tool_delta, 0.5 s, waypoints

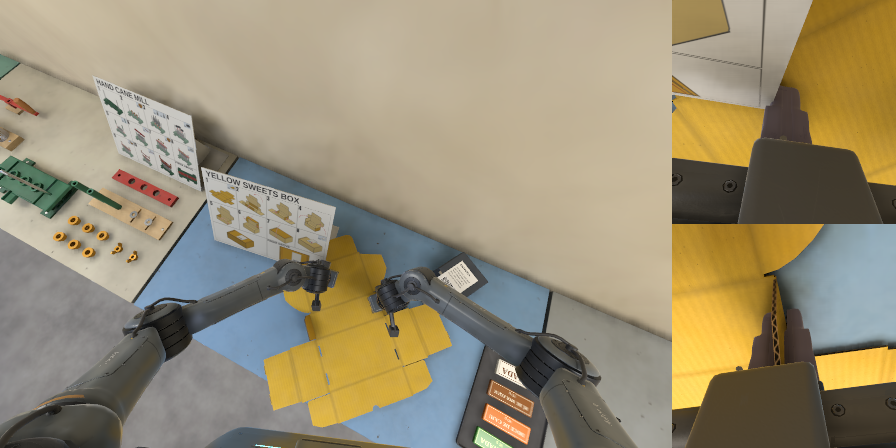R 147 921 77, -1 100 0, 95 1 30, 6. L -36 919 175, 9 97 25, 95 -1 -31, 0. Base. Camera 944, 0 93 36, 100 0 0

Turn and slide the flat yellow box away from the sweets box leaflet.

R488506500499500503494 L501494501500500500500 B500500500
